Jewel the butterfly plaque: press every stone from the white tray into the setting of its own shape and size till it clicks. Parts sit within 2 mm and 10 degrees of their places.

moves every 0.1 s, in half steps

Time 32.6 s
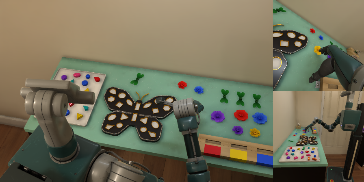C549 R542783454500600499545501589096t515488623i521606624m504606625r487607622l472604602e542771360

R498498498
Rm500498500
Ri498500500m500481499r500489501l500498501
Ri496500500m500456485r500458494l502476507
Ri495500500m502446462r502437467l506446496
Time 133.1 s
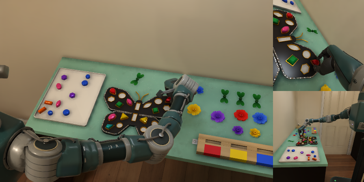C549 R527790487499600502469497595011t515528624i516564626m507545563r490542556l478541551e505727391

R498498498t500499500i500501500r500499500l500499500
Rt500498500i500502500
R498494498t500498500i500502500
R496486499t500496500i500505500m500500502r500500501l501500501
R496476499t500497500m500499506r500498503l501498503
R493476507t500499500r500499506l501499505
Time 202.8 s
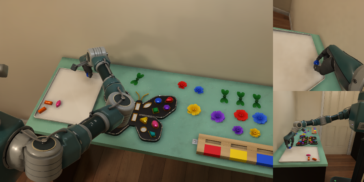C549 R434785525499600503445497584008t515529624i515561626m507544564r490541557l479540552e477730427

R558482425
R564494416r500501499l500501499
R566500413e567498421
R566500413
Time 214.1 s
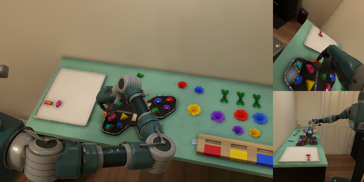C549 R461783469497600502409497540002t515535624i516559625m507545562r490543556l478541551e507728383

R605500484500484498500e508488486
R599504485500484500500e503494495
R581508488500486500500
R556512492500488498500
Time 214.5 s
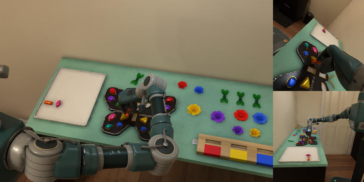C549 R483784466496600502405496530002t515535624i516559625m507545562r490543556l478541551e508726381

R530516495500490498500
R510516498
R500514500
R498510498500500498500
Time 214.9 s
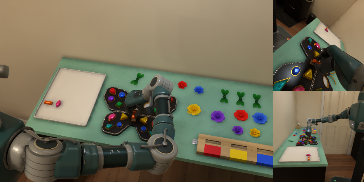C549 R487787465497600502403496525002t515535624i516559625m507545562r490543556l478541551e507727382

R498506498
hold
hold
hold
R498502500
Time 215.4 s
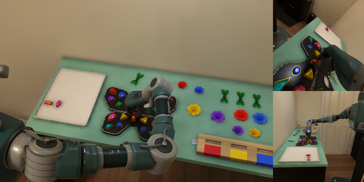C549 R487788465497600501403497525002t515535624i516559625m507545562r490543556l478541551e507727382

R500506500498500498500
R500508498
R498508498500500500500
hold
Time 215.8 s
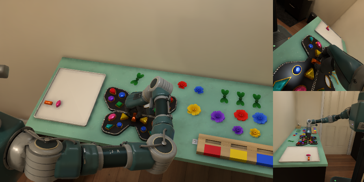C549 R487790465497600501403497525002t515535624i516558625m507545562r490543556l478541551e507728383

hold
Rt501509498i501492498
R498500500t500503499i500497499
Rt500499500i500501500
Rt500499500
R498498498t500498500i500502500
R498496498t500498500i500502500
R498486498t500496500i499503500
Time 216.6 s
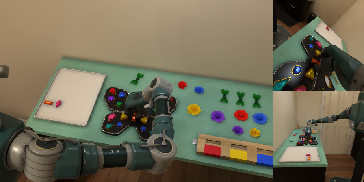C549 R487789465497600501403497525006t515532624i516561625m507545562r490543556l478541551e507728383

R496478499t500497500m500499503r500499502l500499502
R490476502i499502500m500499504r500499504l500499503
R480482503m500499508r501497505l501497504
R475490506i500501500m500500505r500499506l501499505
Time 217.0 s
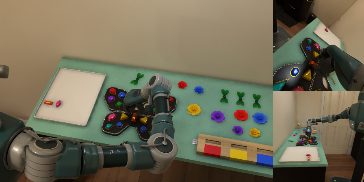C549 R486785465497600501403497525010t515529624i515564626m507543567r490541560l478540554e507727383

R473498507
R482506503m499500502r500501503l500501503
R492514499r500500502l500500502
R498516498m500500502r500500502
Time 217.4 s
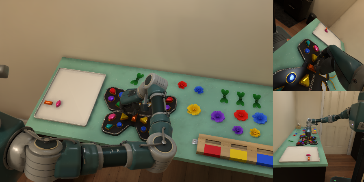C549 R482786467498600501403497525010t515529624i515565626m506543571r490541565l478539559e507727384

R498520498m500500502
R498524498m500500502
R498526498m500500502
hold
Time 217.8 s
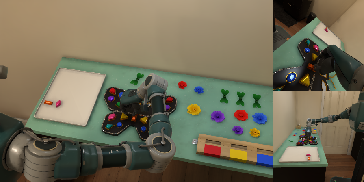C549 R483786467498600501403498526009t516530624i515565626m506543573r490541566l478539559e506728384

Rt499498501
Rt498497501
hold
R495522495t498495502i500501500
R495506495498502502500t497494502e503496495
